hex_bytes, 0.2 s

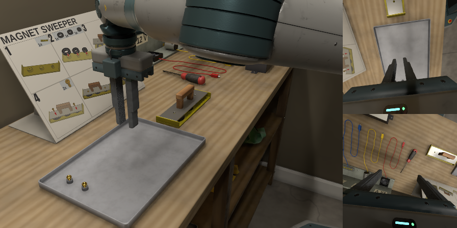R 37 218 1216, 0 100 0, -32 0 -95, 128. L -105 373 660, 1 100 1, 87 0 -49, 25. Camera 473, 0 48 88, 100 0 0

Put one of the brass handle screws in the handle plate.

8018057FE8008008000005387E780E800800800CEE
